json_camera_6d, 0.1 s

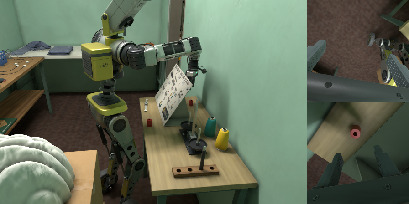R 261 -105 1466, -3 90 44, -47 37 -80, 56. L -254 -531 1639, -2 90 44, 58 37 -73, 110. Base. Camera 689, 2 -90 -44
{"right": {"position": [0.261, -0.105, 1.466], "rotation": [0.880, 0.229, -0.417, -0.475, 0.374, -0.797], "gripper": 0.056}, "left": {"position": [-0.254, -0.531, 1.639], "rotation": [0.816, -0.238, 0.527, 0.578, 0.373, -0.726], "gripper": 0.110}, "base": [0.000, 0.000, 0.000]}

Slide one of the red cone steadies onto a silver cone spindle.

{"right": {"position": [0.267, -0.063, 1.486], "rotation": [0.810, 0.276, -0.517, -0.586, 0.341, -0.736], "gripper": 0.056}, "left": {"position": [-0.254, -0.531, 1.639], "rotation": [0.816, -0.238, 0.527, 0.578, 0.373, -0.726], "gripper": 0.110}, "base": [0.000, 0.000, 0.000]}
